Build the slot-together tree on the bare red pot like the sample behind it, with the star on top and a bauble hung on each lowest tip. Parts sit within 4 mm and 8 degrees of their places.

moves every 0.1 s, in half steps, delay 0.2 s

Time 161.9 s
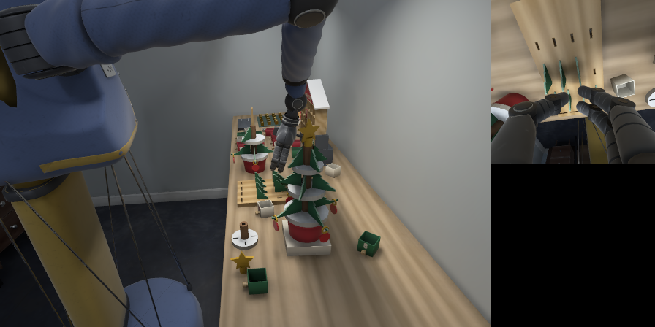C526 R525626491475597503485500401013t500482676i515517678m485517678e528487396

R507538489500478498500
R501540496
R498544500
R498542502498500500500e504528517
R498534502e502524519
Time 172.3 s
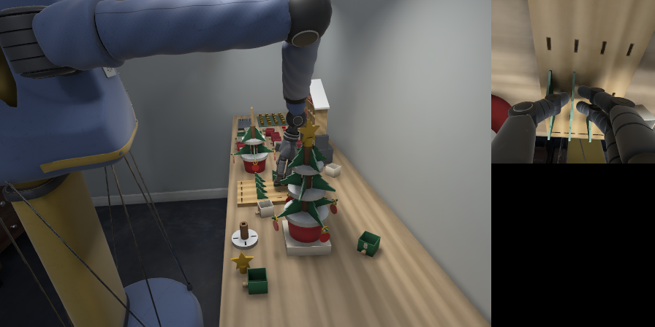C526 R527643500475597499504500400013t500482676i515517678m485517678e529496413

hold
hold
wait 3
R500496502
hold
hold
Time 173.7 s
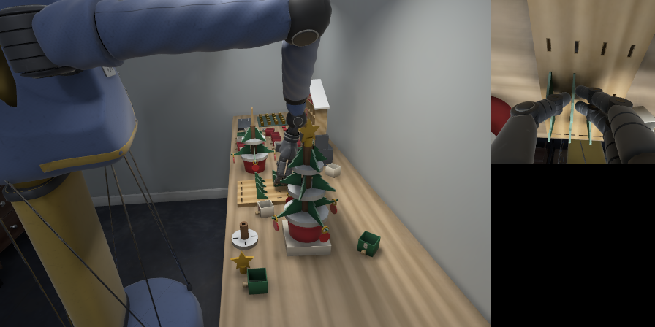C526 R527643500475597499504500400005t500485676i515512678m485513678e529495413

R498496502t500504500i500495500m500495500
R498488502t500503499i500498499m500498499
R498478502t500511495i500492496m500492496
R498466502t500518490i500486493m500486493
R498458500t500519490i500485493m500485493
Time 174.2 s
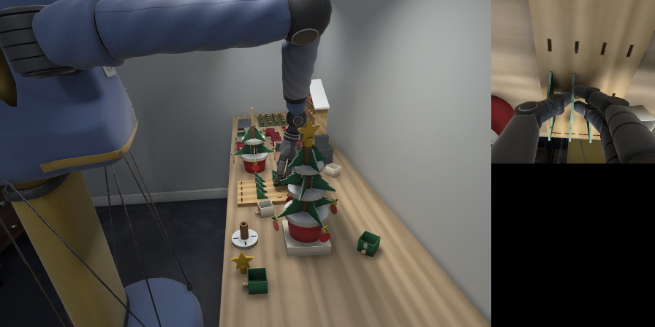C526 R527641500475597499504500400000t500488677i515510678m485511678e529494413

R496452499t500519490i500484493m500485493
R498450502
R499452506
R498456510500496502500
R503448523500490500500
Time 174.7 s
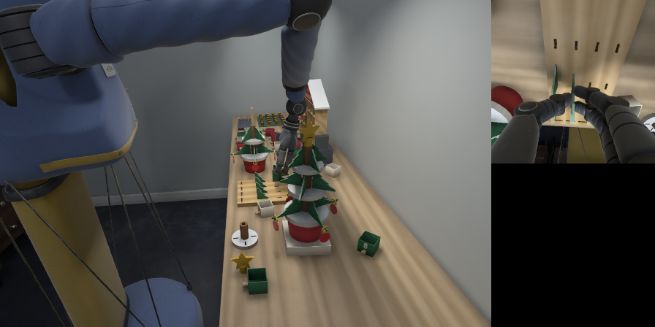C526 R527629500476597499504500400000t500489676i515509678m485510677e528486410

R506438538498484500500e493456548
R503448542498484500500e492458552
R501460539498486500500
R503460540498488500500
R503454550500488500500
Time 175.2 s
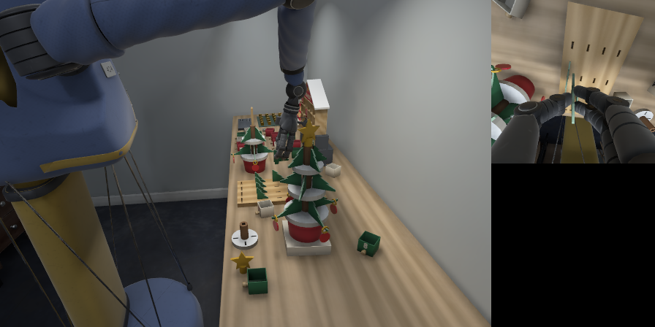C526 R528616509476597495516499401000t500489676i515509678m485510677e527476420

R499446567500490502500
R497438579
R494448572
R491460559
R491468549500502498500
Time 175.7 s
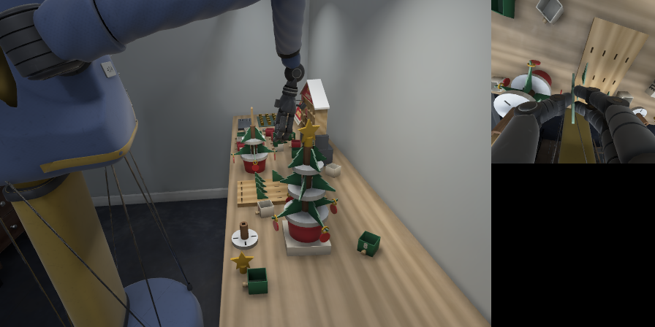C526 R529602526476597493523499403000t500489676i515509678m485510677e523468436

R488468553
R478468571500490500500
R468470587500478500500
R460480585498468500500
R460490567497464497500
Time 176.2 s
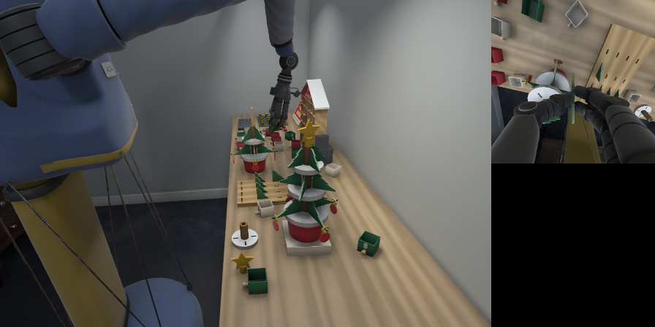C526 R524594544477597492530499405000t500489676i515509678m485510677e518464452

R467498548498464498500
R469502536500466498500
R467508536500462498500
R462510541498458498500
R469516530498470498500
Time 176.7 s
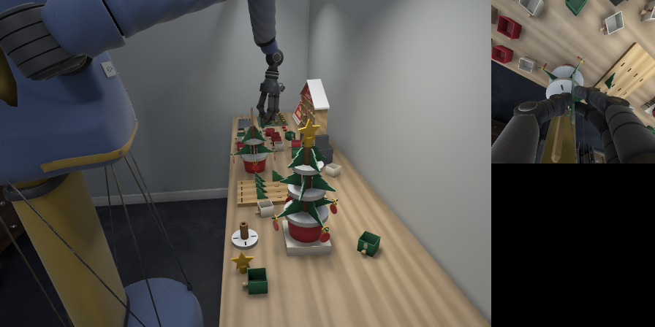C526 R515594557482597483561497421000t500489676i515509678m485510677e507460474

R478520516498484498500e491522529
R487526501500492500500e509538506
R493526494e513536499
R495516493
hold
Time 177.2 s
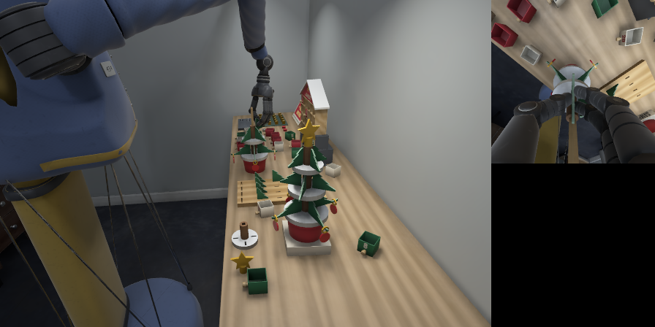C526 R510601561486597479573496432000t500489676i515509678m485510677e505465481

hold
hold
hold
hold
hold
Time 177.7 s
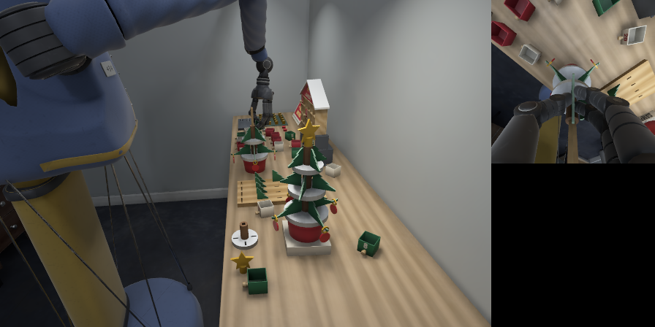C526 R510601561486597479573496432000t500489676i515509678m485510677e505465481

hold
R497498497
hold
hold
R498498500
hold
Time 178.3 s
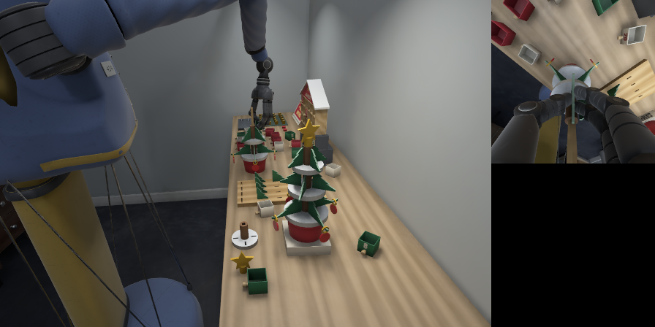C526 R510601560486597479573496431000t500489676i515509678m485510677e505465480

hold
R497502497498502498500
R495506497498506498500
R495508497
R497508497500502498500
R497508497
R496508499
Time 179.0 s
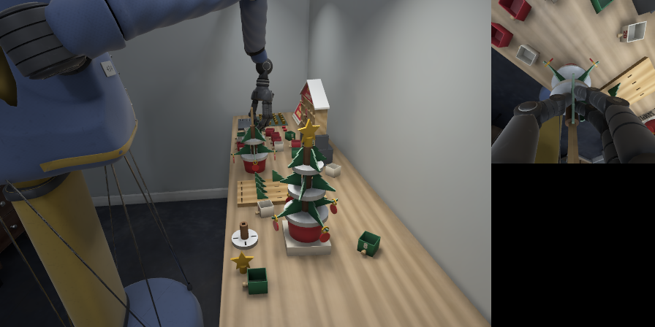C526 R510603560487597479571495429000t500489676i515509678m485510677e506467480

R498510500
R498510500
R498508500
R498508500
hold
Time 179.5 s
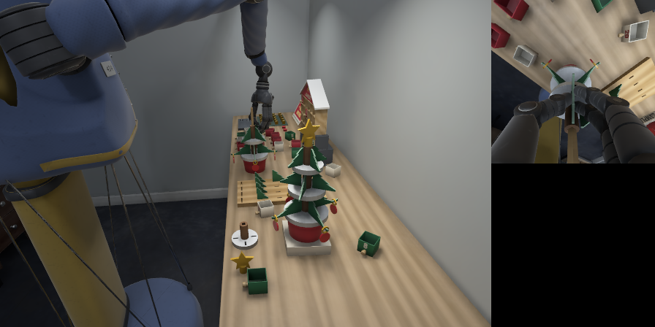C526 R510606559487597479571494429000t500489676i515509678m485510677e506469480

hold
hold
Rt500515493i500487494m500488495
Rt500506498i500495498m500495498
Rt500499500i500501500m500501500
R498496502t500498500i500502500m500502500
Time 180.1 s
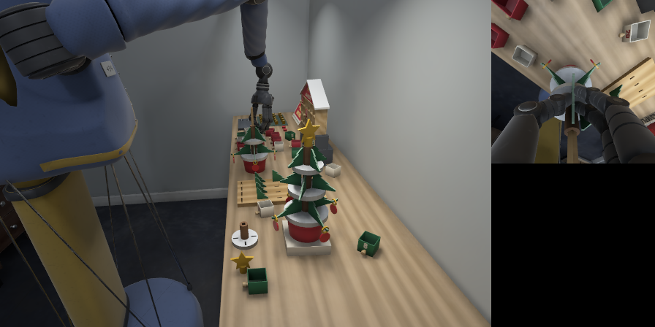C526 R510607559487597479571494429000t500489676i515509678m485510677e506469481

R500480502t500497500i500503500m500503500
R502462502t500496500i500504500m500504500
R501452504
R502452502500502500500i500504500m500503500
R506460493500506500500t500498500
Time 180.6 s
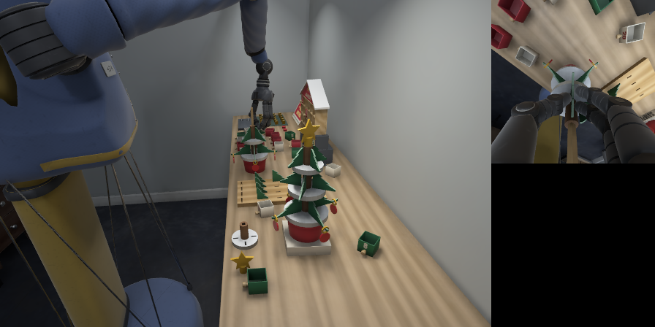C526 R510601560487597480571494429008t500484676i515514678m485515678e506465480

R508472481500512500500m500502500
R515482462502524500500
R520488447504532499500i500501500
R520494447504530499500
R515500452502526498500
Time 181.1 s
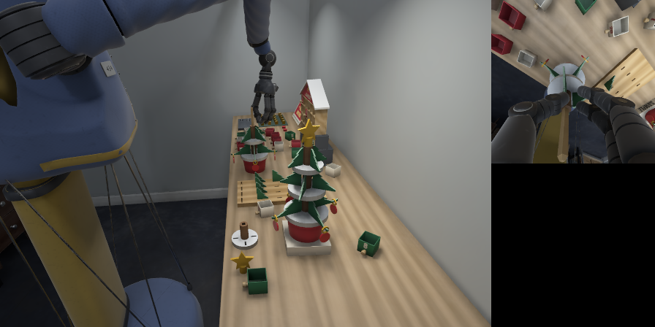C526 R514594553485597484558495418012t500482676i515517678m485517678e511462467

R517510442502528498500
R522522429504530499500
R523534425502526498500
R519542433502520498500
R513536452500512500500
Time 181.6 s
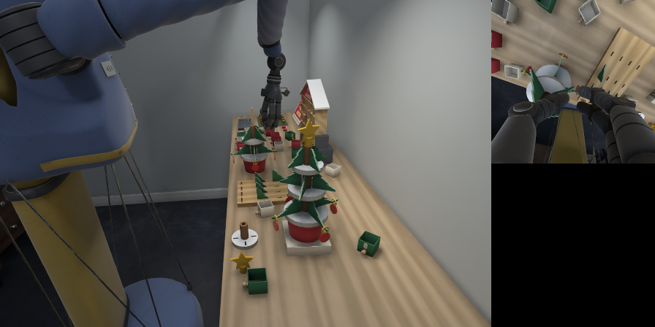C526 R520599536483598491535497406013t500482676i515517678m485517678e521467444

R508532465500506500500
R506542462500508498500
R509554449500510498500
R512560445502514498500
R511562451502518498500
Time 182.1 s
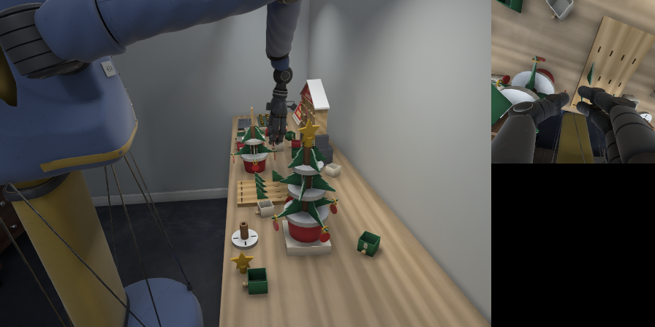C526 R524611523483598494525498403013t500482676i515517678m485517678e525475431

R504550464500516498500
R501540478500514498500
R500540482500514498500e505530477
R500550480500516498500
R501544486502512498500
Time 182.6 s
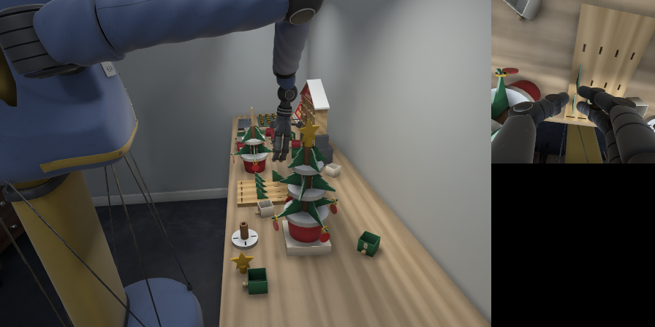C526 R526626513483599498510499401013t500482676i515517678m485517678e528486421

R500538490500506498500
R499538496500502498500
R496544501
R496542501
R498532502
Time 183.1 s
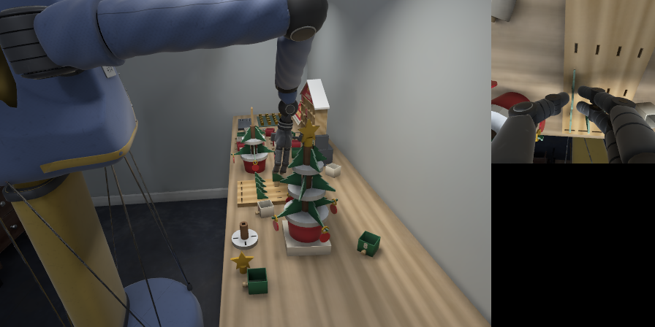C526 R526638511484599499504500400013t500482676i515517678m485517678e529495419

R498518502
hold
hold
hold
hold
hold
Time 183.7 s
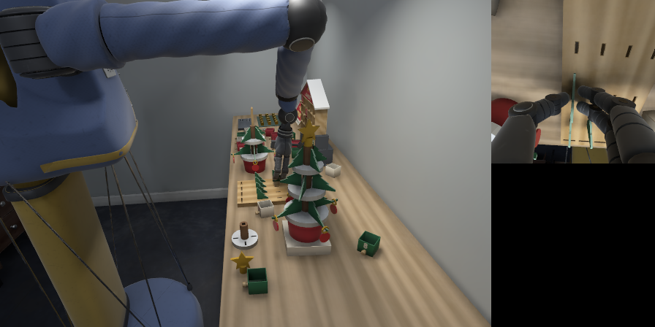C526 R526643511484599500505500400013t500482676i515517678m485517678e529498420

hold
hold
R499496504
hold
R498498502
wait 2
Rt500504500i500495500m500496500
hold
Rt500504500i500495500
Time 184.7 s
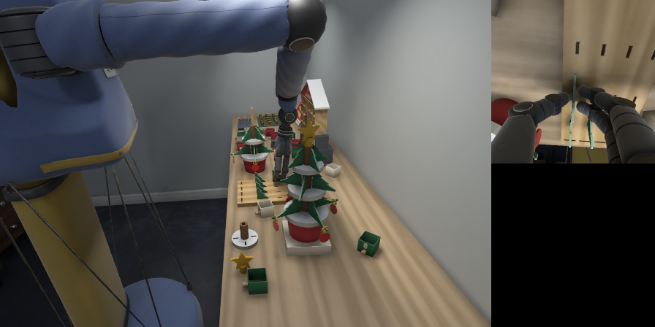C526 R526643511484599500505500400012t500483676i515517678m485517678e529498420

Rt500504500i500495500m500496500
Rt500504500i500495500m500496500
R498496502t500504500i500495500m500496500
R498488502t500503499i500497499m500498499
R498480502t500510495i500492496m500493497
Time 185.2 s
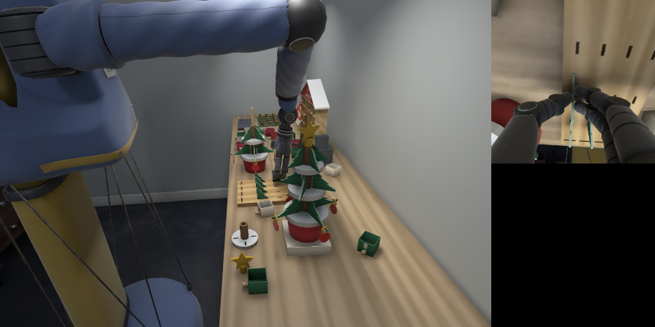C526 R526643511484599500505500400001t500487677i515510679m485512678e529498420

R498466502t500518491i500486493m500487494
R498456502t500519490i500484492m500485493
R498450502t500519490m500484493
R498450502500502502500e499466496
R495452503500508502500e498472491
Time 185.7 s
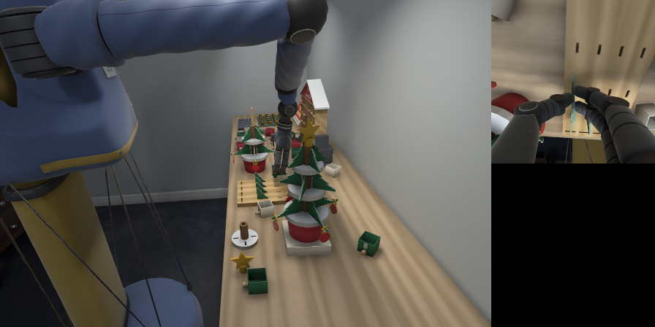C526 R526634511484599500504500400000t500489676i515509678m485511677e529492418

R490456506498518500500
R480456508498536500500
R475448513500552500500
R466452515500564502500
R464452516500570502500
